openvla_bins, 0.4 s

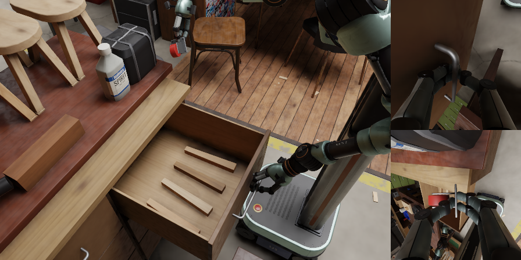R -65 -351 1143, -19 93 32, 35 -24 90, 0, tips 0 -7 144, 12 8 146, -12 7 146. L 220 212 1066, -60 54 59, 74 66 15, 0, tips 0 4 143, 12 -1 143, -12 -8 146. Camera 1096, -4 -64 -77

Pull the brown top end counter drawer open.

128 128 128 128 128 128 0 128 128 128 128 128 128 128 128 128 129 128 127 128 128 128 0 128 129 130 128 128 129 128 128 128
